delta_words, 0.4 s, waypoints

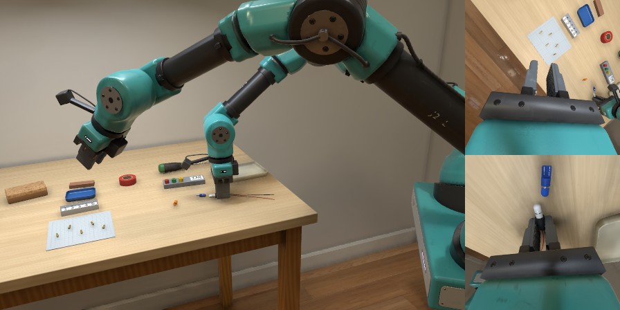R -46 521 1108, 1 100 0, -15 0 99, 13. L -309 296 823, -57 76 33, 43 -7 90, 20. Camera 535, -1 34 94, 100 3 0

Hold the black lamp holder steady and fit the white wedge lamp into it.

R right 1 tipaway 0 open 19 L down 1 tipaway 0
